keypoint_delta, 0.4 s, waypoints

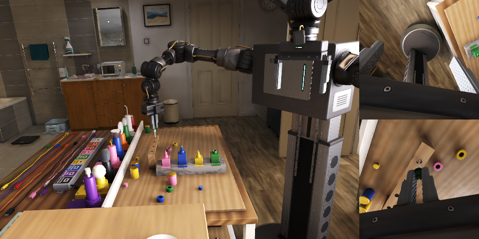R -151 428 1260, 0 100 0, 71 0 70, 11. L 324 147 715, 0 100 0, -72 0 69, 110. Base. Camera 580, -2 30 95, 100 5 0

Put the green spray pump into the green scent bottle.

R552446461508500506490500493 L500500500 B501500500
